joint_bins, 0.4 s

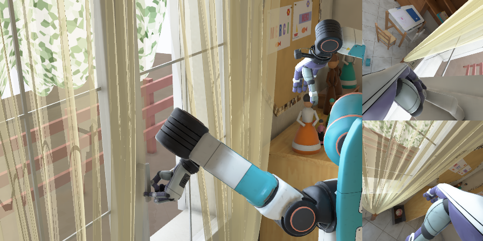R joints 145 22 -87 94 -73 98 -106, 377 10 1526, 0 0 -100, 100 0 0, 93, tips 15 -10 122, 21 103 119, 4 105 123, -13 105 119, -28 101 98. L joints -6 130 -1 128 82 -93 -106, 338 517 1286, 47 83 -31, 70 -14 70, 0, tips 21 -46 79, 17 -56 121, 6 -37 87, -9 -31 78, -20 -32 71. Torso joints 540. Camera -1055 698 1976, 93 -19 -32, -22 -98 -4

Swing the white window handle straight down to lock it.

130 129 129 131 130 129 130 255 128 128 128 128 128 128 128 128 128 128 128 128 128 128 128 164 126 108 147 148 114 124 0 127 128 128 129 129 127 128 128 128 128 128 128 128 128 128 128
